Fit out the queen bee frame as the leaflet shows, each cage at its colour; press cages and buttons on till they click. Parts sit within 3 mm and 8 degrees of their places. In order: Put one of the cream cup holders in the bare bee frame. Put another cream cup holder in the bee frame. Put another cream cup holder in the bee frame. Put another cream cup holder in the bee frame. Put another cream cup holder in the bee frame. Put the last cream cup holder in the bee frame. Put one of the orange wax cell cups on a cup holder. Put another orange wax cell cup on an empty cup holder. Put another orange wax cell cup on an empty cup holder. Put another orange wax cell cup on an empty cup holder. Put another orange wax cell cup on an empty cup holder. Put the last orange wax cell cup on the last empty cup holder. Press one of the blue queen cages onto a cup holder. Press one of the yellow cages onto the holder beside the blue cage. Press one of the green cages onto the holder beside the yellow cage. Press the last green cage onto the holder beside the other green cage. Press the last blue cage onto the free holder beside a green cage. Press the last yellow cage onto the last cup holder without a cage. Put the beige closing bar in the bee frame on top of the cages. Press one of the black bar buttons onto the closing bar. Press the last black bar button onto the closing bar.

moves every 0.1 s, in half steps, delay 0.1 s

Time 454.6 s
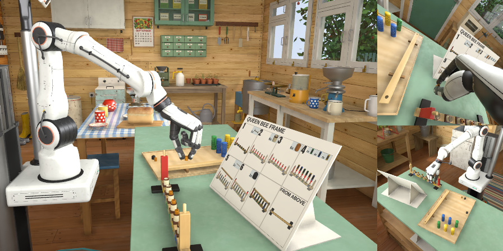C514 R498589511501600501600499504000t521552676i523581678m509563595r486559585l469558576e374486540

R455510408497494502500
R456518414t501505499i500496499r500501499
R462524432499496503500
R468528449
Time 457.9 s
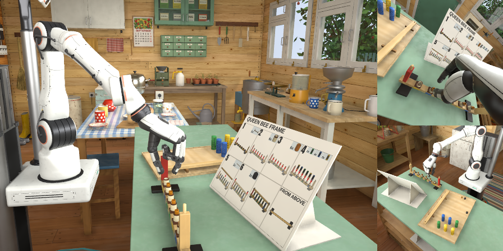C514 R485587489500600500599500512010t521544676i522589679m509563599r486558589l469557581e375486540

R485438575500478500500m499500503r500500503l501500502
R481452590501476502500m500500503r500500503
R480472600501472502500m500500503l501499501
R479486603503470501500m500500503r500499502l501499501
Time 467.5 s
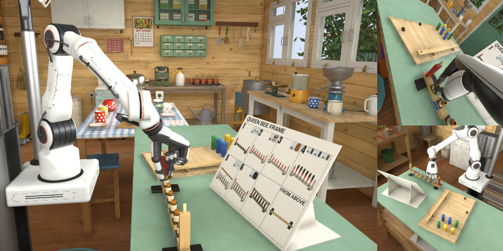C514 R483601500500600500565501576002t522549677i523581679m509563594r486559584l469558576e391489527

R501472506500498500500t500494499i499510499m500499507r500500503
R514460519500500500500t499496499i499507499m500499507r500501505l500500504
R529456536i499503500m500500507r500501505l500500504
R547458556500502500500r500500503l500500502
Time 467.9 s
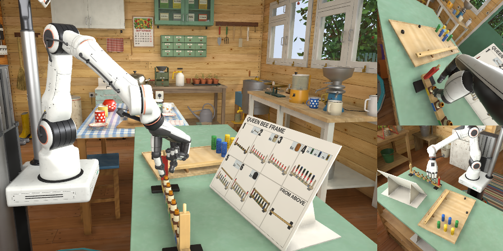C514 R486595503500600500565501576011t522543676i522589678m509562601r486559588l469557579e390488530

R555464569m500500503r500500503l500500502
R560470581499504498500i500499500r500499502l501500502
R557476584t500501500m499500502r500499502
R556478590501504497500l501499501
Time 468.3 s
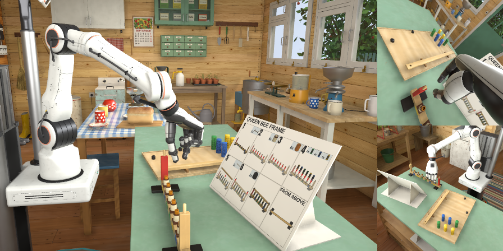C514 R498587518499600499566502575011t521543676i522590678m509562604r486558592l469557583e391488533

R554484591r500499502
R551486593502504496500l500499501
R549490594502504496500l501499501
R547492594502504496500
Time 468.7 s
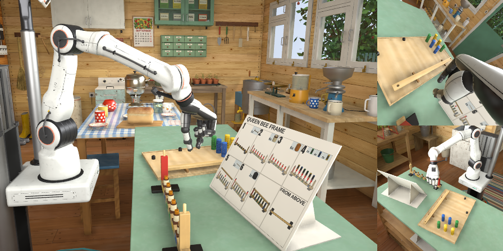C514 R510584538498600499568502573010t522544676i522590678m509562605r486557594l469556584e395489536

R549494597
R547496598501504497500
R544500597501504497500
R546502596501504494500
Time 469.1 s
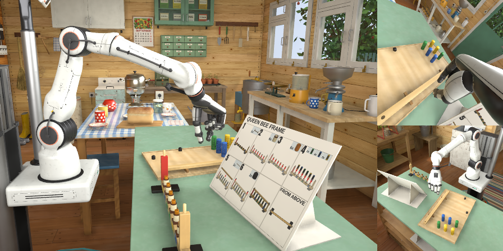C514 R520583559498600499570502571010t521544676i522590678m509562606r486557594l470556584e402491539

R546504596501504494500
R548508595502504496500
R548512592
R546518589501504497500
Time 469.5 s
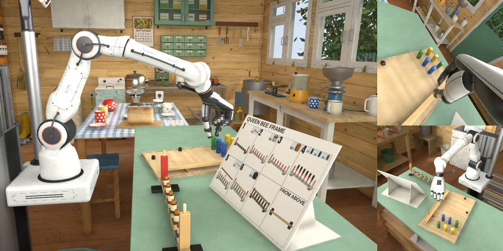C514 R531584579499600499572501569010t521544676i522590678m509562606r486557594l470556584e412495545

R545522583
R537528567502502496500
R529532550502502496500
R516530530
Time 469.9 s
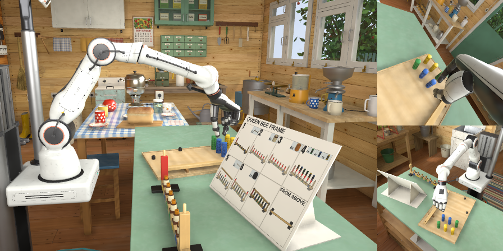C514 R540589595499600499573502568010t521544676i522590678m509562606r486557594l470556584e421501551

R508524514
R501516502
R498508501
hold
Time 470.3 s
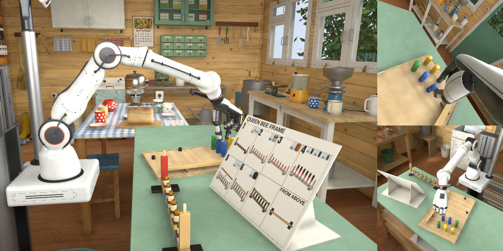C514 R542593598499600500574501568010t521544676i522590678m509562606r486557594l470556584e423502551

hold
R499514503t500494500i500505500
R503528505t500493500i500507500
R503534505i499506500
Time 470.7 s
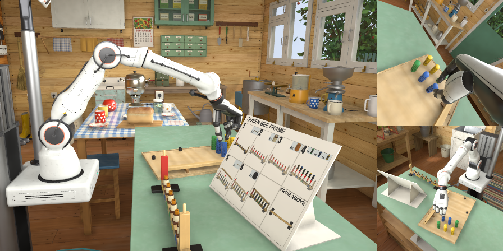C514 R542595598500600500574500568014t521541676i522592678m508562606r486557594l470556584e424503552

R500528504i499503500
R497522502
R497514502501500497500
R498506501
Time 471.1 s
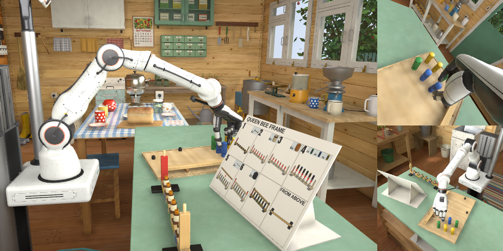C514 R543601599500600500574500568020t521537676i522595678m508562606r486557594l470556584e425504552

hold
hold
hold
R497498502t500505500i500495500
hold
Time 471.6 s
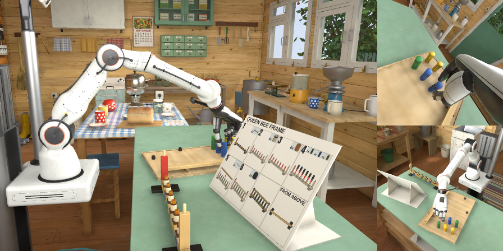C514 R543602599501600500574499568019t521538676i522595678m508562606r486557594l470556584e425504552

R497498502500502500500i500495500
Rt500504500i500494500
R497500502i500494500
Rt500503500i500494500
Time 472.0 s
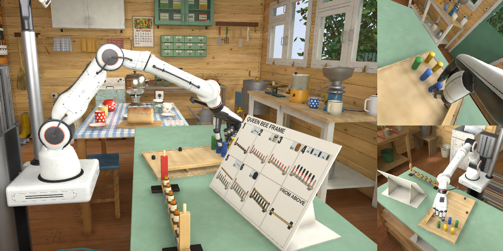C514 R543602599501600500574499567010t522544676i522588679m508562606r486557594l470556584e425503552

Ri500496499r500500499
R497498502t500508498i501490497m500500497r500500497l500500498
R497486502t501515496i502485495m500499495r500500496l501500496
R497472499t502518495i503484495r500500496
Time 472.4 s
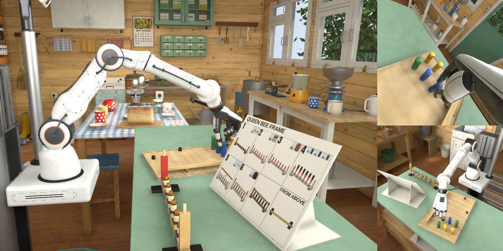C514 R543601599500600500574500567008t522544677i522585678m509562603r486557592l470556582e424503552

R495460484t502519495i503483495m500500495r500500496l501501496
R488458465500502500500t501518495m500500495r500500496l501501496
R481456439500504500500i502482494r500500496
R475460419m500500496r500501496l500501497
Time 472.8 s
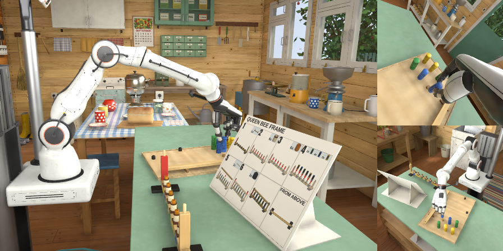C514 R541592592501600500575499566007t522545676i522585679m509562597r486557587l470557577e419499549

R473466404499504503500m500500496r500501496l500501497
R471472400499504503500
R470476399498504501500m500500496r499501497l500501497
R470478396498504501500
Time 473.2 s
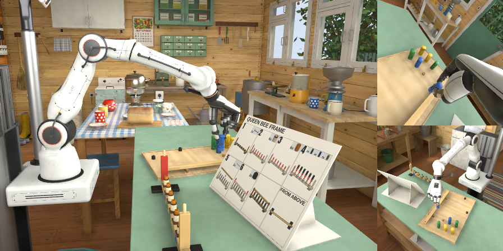C514 R535585570501600501577498564007t522545676i522585678m509562593r486558582l470558574e411494542

R470480396499504503500m500501496r499502498
R470482396498504504500
R469484394497504502500
R468486392498504501500m500501499r500502498l500501499
